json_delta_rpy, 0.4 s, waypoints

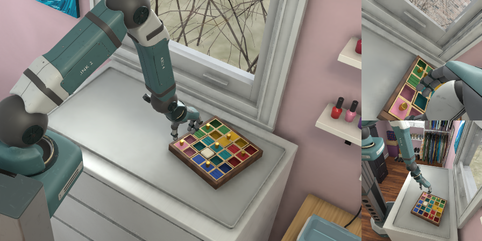R 521 -234 95, -1 6 -100, 84 -54 -4, 48, tips 15 15 124, 24 78 125, 7 78 125. Base. Camera -573 -545 1222, 70 21 -69, 34 -94 6

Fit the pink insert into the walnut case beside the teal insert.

{"arm": {"position": {"x": -38.3, "y": -33.9, "z": 56.7}, "rotation": {"roll": -0.1, "pitch": -0.1, "yaw": -5.7}, "thumb": {"thumb_x": 0.1, "thumb_y": -0.6, "thumb_z": -0.1}, "index": {"index_x": 0.0, "index_y": 0.0, "index_z": -0.1}, "middle": {"middle_x": 0.0, "middle_y": 0.4, "middle_z": 0.1}}, "base": {"forward": 0.1, "left": 0.0, "turn_left": 0.0}}
